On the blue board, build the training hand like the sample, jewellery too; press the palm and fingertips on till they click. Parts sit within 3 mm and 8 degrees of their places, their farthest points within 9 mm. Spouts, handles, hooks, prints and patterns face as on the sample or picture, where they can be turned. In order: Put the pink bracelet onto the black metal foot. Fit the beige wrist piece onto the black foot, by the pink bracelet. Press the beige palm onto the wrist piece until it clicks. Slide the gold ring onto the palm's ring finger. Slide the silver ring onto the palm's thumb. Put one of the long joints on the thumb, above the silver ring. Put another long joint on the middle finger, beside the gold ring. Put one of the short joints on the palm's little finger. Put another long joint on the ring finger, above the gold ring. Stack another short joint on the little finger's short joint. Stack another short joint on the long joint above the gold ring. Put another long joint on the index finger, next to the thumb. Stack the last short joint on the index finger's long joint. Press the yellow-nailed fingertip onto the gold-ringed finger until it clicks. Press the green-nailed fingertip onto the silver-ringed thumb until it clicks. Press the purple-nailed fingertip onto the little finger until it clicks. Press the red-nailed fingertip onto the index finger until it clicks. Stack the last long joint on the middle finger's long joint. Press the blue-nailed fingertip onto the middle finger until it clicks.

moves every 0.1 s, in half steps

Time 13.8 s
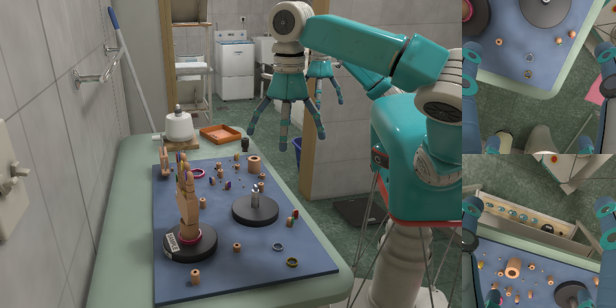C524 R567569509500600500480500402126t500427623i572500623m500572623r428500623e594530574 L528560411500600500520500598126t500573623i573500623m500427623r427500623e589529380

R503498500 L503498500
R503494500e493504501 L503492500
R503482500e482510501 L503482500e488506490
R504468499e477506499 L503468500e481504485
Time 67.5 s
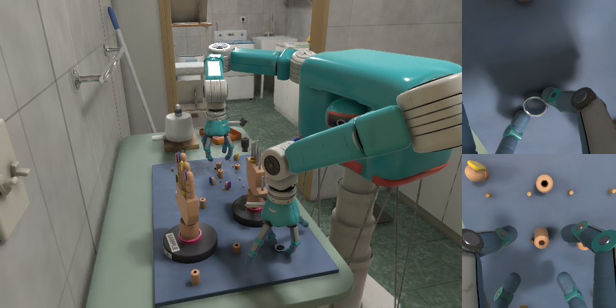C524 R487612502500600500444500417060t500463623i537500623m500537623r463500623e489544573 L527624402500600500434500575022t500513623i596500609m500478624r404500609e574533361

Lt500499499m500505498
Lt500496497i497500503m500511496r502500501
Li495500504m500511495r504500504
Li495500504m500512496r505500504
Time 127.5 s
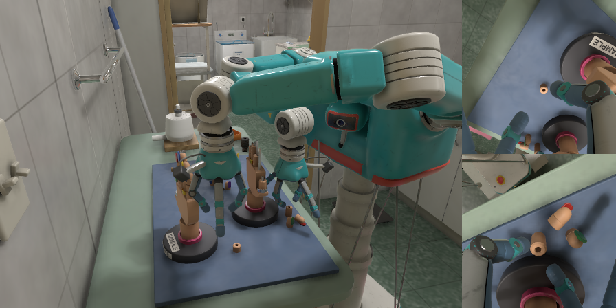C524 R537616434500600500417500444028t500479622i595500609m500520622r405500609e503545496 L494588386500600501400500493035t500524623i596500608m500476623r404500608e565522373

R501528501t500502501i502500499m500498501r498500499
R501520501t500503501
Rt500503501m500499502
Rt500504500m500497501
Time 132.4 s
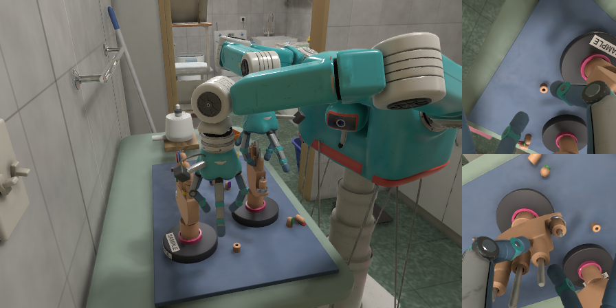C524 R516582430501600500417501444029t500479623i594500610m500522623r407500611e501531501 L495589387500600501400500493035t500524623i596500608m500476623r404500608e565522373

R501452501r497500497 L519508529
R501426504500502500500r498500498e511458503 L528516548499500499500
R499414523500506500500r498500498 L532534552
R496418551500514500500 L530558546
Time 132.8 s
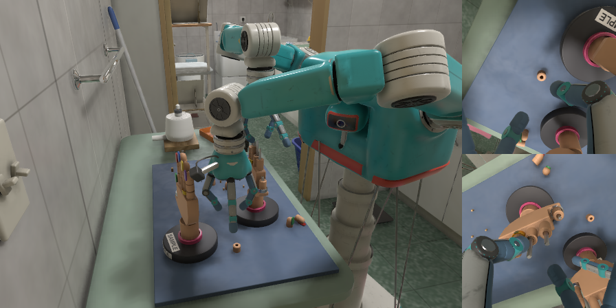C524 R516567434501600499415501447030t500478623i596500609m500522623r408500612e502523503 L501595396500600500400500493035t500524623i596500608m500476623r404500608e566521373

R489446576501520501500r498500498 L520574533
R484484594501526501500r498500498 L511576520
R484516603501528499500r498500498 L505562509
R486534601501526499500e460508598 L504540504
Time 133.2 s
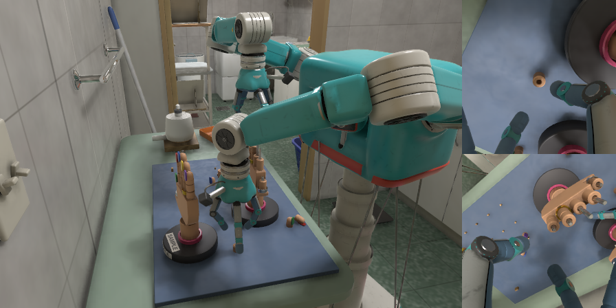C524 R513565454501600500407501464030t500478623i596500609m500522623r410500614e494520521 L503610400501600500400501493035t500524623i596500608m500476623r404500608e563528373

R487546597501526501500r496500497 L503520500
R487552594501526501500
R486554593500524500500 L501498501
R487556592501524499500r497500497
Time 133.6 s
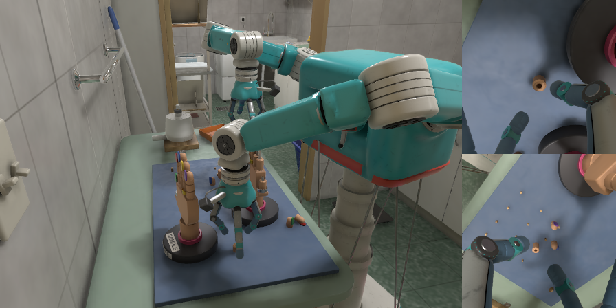C524 R509577475501600499401500483030t500478623i596500609m500522623r407500611e488523542 L503612400500600500400500493035t500524623i596500608m500476623r404500608e563529373

R489558590501524499500r497500497
R489560587500524500500r497500497
R487560589501524501500
R487560589501524501500
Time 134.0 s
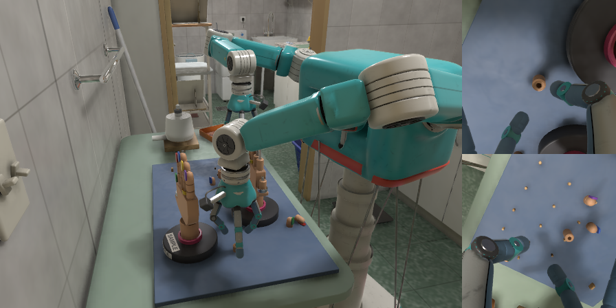C524 R507591495500600500400500502030t500478623i596500609m500522623r407500611e488530562 L503612400500600500400500493035t500524623i596500608m500476623r404500608e563529373

R487558589500524500500
R487558589500524500500
R488558586500524500500e533516584
R489554582500522500500
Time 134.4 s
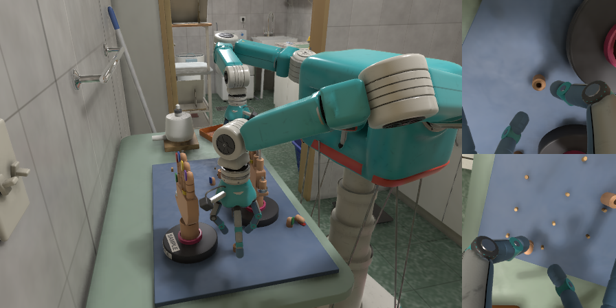C524 R504605514501600500402501520030t500478623i596500609m500522623r407500611e494535582 L503612400500600500400500493035t500524623i596500608m500476623r404500608e563529373

R491542566501518501500
R494528544501512501500
R498514524
R500504508500502500500
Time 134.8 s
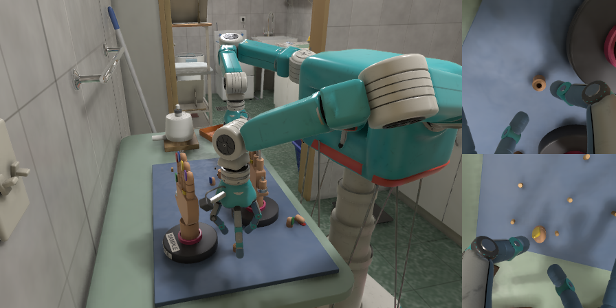C524 R502611523500600500404500527030t500478623i596500609m500522623r407500611e499537592 L503612400500600500400500493035t500524623i596500608m500476623r404500608e563529373

hold
hold
R501496501
hold
hold
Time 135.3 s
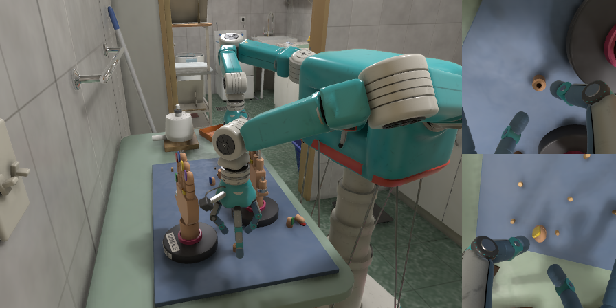C524 R502611523500600500404500528030t500478623i596500609m500522623r407500611e499537592 L503612400500600500400500493035t500524623i596500608m500476623r404500608e563529373

L503510500t500499500m500502500
L503524500t500495499i498500502m500507498r502500502
L503538503t500499500i500500501m500502500r499500500
L503544503t500496499i498500502m500506498r502500502
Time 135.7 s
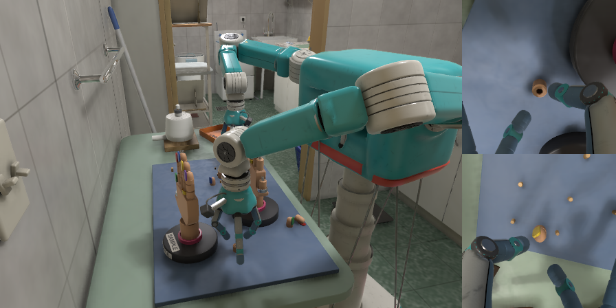C524 R502611523500600500404500527030t500478623i596500609m500522623r407500611e499537592 L503617400501600500400501493028t500521622i596500609m500480622r404500609e562532373

L503540500t500497501i501500499m500503501r500500499
L500526500i501500499
L501512501t500497501m500502501
Lt500495500m500504500
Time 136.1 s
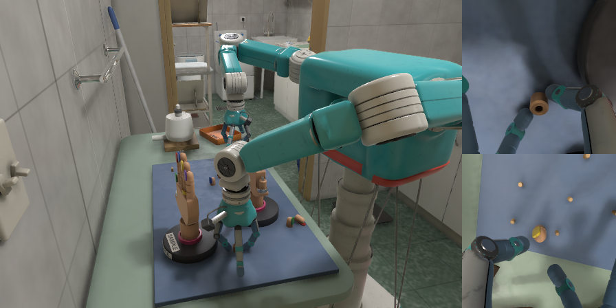C524 R502611523500600500404500527030t500478623i596500609m500522623r407500611e499537592 L503624400501600500400501493022t500518623i595500610m500482623r407500611e561536373

Lt500495500m500505500
Lt500495500
Lt500495500m500505500
Lt500498499i501500499m500503499
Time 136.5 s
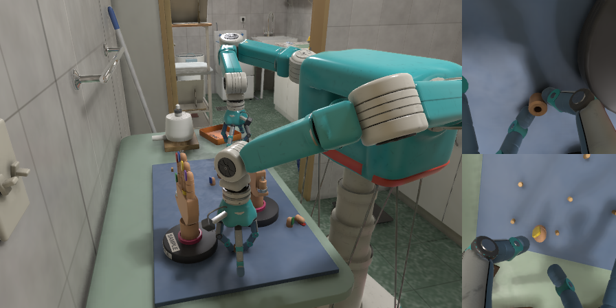C524 R502611523500600500404500527030t500478623i596500609m500522623r407500611e499537592 L503624400500600500400500493014t500513624i595500610m500486624r407500612e561536373

Rt500498500m500502500 L501496499t500495497i499500500m500508496r498500498
L501486499t500492494i497500503m500513492r501500501
Rt500498500m500502500 L501472501t500491495i495500504r503500503
L500450506500502500500t500490495i495500504m500513493r504500503e506468503
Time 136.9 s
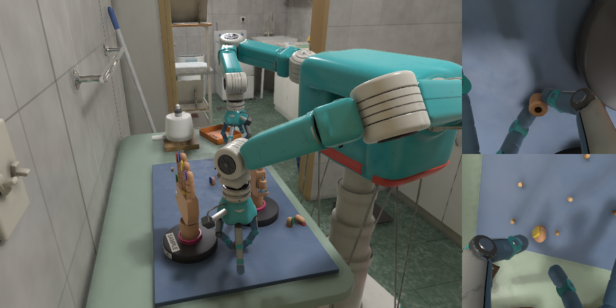C524 R502611522500600500404500527034t500476623i596500609m500523623r407500611e499537592 L503621400500600500400500493012t500513623i591500613m500487622r409500613e561534373

L498434510i495500504m500512494r505500503
L494418520500502500500i495500503r504500503
L492406527500504500500r505500503
L490404534500506500500i498500501r505500503
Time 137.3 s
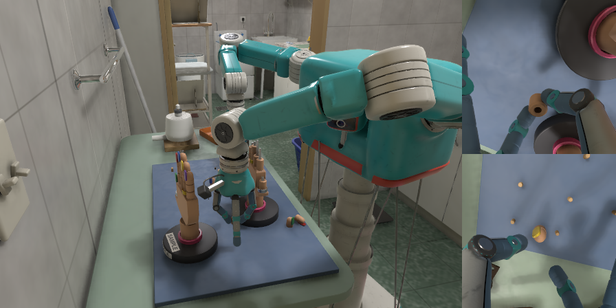C524 R502611522500600500404500527035t500476623i596500609m500524623r407500611e499537592 L502605404500600500400500495011t500512623i585500617m500487623r414500617e562525375

L490406542500506500500i495500503r503500502
L493410551500506500500i494500503r503500502
L500412555500508500500
L512416557500510500500m500513493r501500500
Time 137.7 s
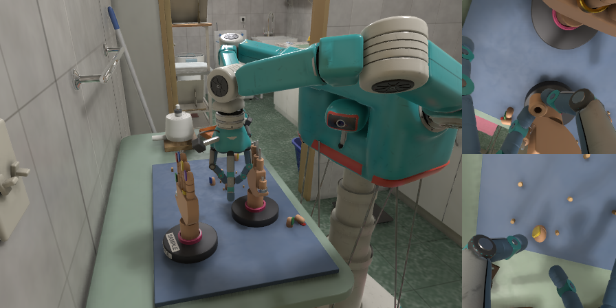C524 R502611523500600500404500527035t500476623i596500609m500524623r407500611e499537592 L500585414500600500400500501011t500512623i579500620m500487623r419500620e562516381

L524418557500512500500i496500502
L539424554500512500500e518450519
L552432550500512500500r503500501
L564454539500510500500
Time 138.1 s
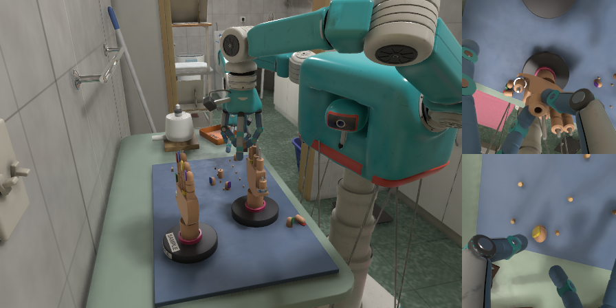C524 R502611523500600500404500527035t500476623i596500609m500524623r407500611e499537592 L508569426500600500400500510011t500512623i576500622m500487623r420500620e566505384

L566480529500508500500r504500502
L543504517500506500500
L520516506
R500498500 L504512502
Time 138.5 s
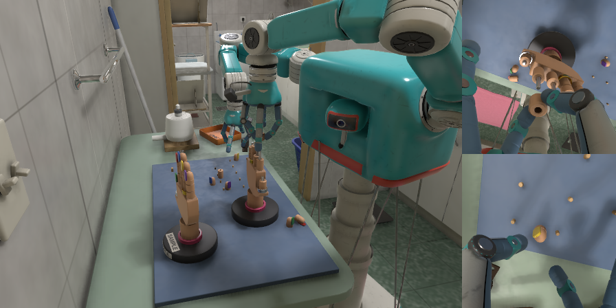C524 R502611523500600500404500527035t500476623i596500609m500524623r407500611e499537592 L517568430500600500401500514011t500512623i575500622m500487623r423500621e570503382

hold
L503500500
hold
hold
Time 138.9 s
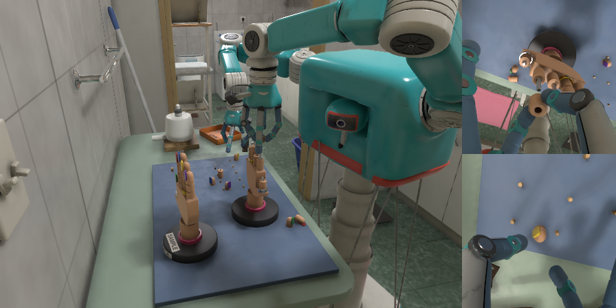C524 R502611522500600500404500528035t500476623i596500609m500524623r407500611e499537592 L517569430500600500401500514011t500512623i575500622m500487623r424500622e570503382

L500506500
L499514499501500501500
L500518500
L500516500
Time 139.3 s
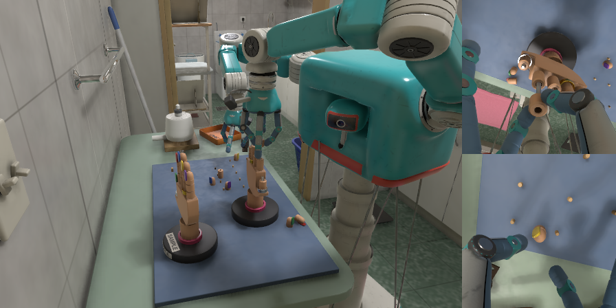C524 R502611522500600500404500527035t500476623i596500609m500524623r407500611e499537592 L517572430499600501401499514011t500512623i575500622m500487623r424500622e569504381

L501514501
L501516501
L501520501
L501522501t500493497m500510496r501500500
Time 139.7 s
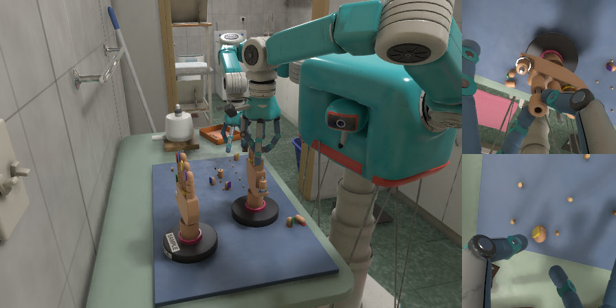C524 R502611522500600500404500527035t500476623i596500609m500524623r407500611e499537592 L517576430499600501401499514011t500512623i575500622m500487623r424500622e568506381

L501518499t500498499m500503499
L501512499t500501500m500499500r499500500
Lt500502500m500498500r499500500
L501500501t500503499m500497499
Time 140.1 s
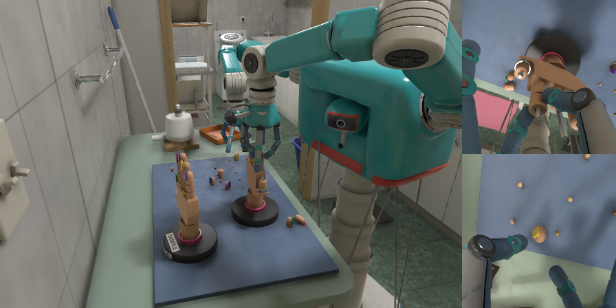C524 R502611522500600500404500527035t500476623i596500609m500524623r407500611e499537592 L517580430499600501401499514015t500514623i575500622m500485623r423500621e567507381

Lt500504500m500496500
Lt500507500i510500495m500494500r491500495
Li514500492r486500492
Li514500491r486500491
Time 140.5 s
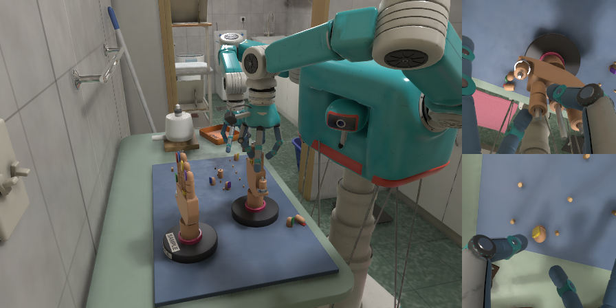C524 R502611522500600500404500527035t500476623i596500609m500524623r407500611e499537592 L517580430499600501401499514026t500520623i583500618m500480623r416500618e567507381

R501502501500498500500t500501500m500498500 L501492501i512500491r491500493
R500514500500496500500t500507497i499500501m500490496r498500498 L501480501
R500526497500494500500t500502499i501500500m500498499r497500497 L504462496499502501500i506500495
R500536497500494500500t500508497i498500502m500488495r499500499 L516440485r496500497
